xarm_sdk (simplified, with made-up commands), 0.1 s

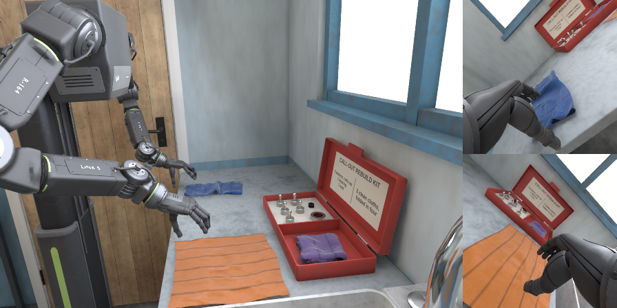R 295 -232 117, 21 0 -98, 98 0 21, 53, tips 13 6 105, 18 72 106, 3 73 106, -11 73 103, -23 74 92. L 243 286 51, 32 0 -95, -95 0 -32, 80, tips 13 7 104, 18 -84 106, 4 -86 105, -10 -87 102, -23 -85 88. Base. Camera 348 -926 514, 8 96 -28, 99 -9 -5
right.set_servo_cartesian([294.8, -232.1, 116.9, 168.0, -0.1, 90.3])
right.set_gripper_position(564)
right.move_thumb(12.6, 6.3, 104.8)
right.move_index(17.9, 72.2, 105.7)
right.move_middle(3.3, 72.7, 105.5)
right.move_ring(-10.6, 72.7, 102.5)
right.move_little(-23.3, 74.4, 91.6)
left.set_servo_cartesian([242.8, 285.6, 50.7, -161.5, 0.0, -89.7])
left.set_gripper_position(840)
left.move_thumb(12.7, 7.3, 104.2)
left.move_index(17.5, -83.7, 105.9)
left.move_middle(3.6, -86.2, 105.1)
left.move_ring(-10.5, -86.7, 101.9)
left.move_little(-23.2, -84.7, 87.5)
base.move(0.0, 0.0, 0.0)

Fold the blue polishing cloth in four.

right.set_servo_cartesian([295.1, -232.2, 116.7, 168.1, -0.1, 90.3])
right.set_gripper_position(561)
right.move_thumb(12.7, 6.4, 104.9)
right.move_index(17.8, 72.4, 105.7)
right.move_middle(3.3, 72.8, 105.6)
right.move_ring(-10.7, 72.9, 102.5)
right.move_little(-23.0, 74.8, 90.8)
left.set_servo_cartesian([239.2, 285.2, 33.2, -159.9, -0.1, -89.7])
left.set_gripper_position(848)
left.move_thumb(12.7, 7.6, 104.5)
left.move_index(17.6, -86.0, 105.5)
left.move_middle(3.6, -86.5, 105.1)
left.move_ring(-10.4, -86.9, 101.9)
left.move_little(-23.3, -85.9, 86.9)
base.move(0.1, -0.1, 0.0)
